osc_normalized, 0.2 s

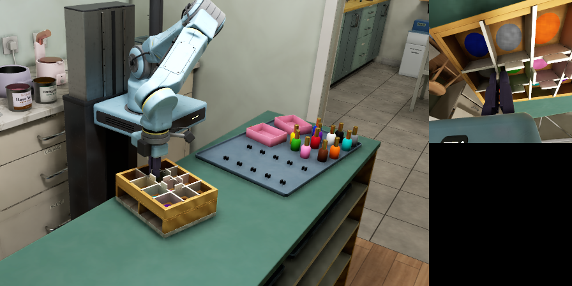R 447 -433 963, 0 0 -100, 97 -26 0, 3. Base. Camera 1105 -1252 1524, -47 78 -41, 84 54 7

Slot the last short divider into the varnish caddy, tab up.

[0.000, 0.000, 0.003, 0.000, 0.000, 0.000, 0.36, 0.000, 0.000, 0.000]
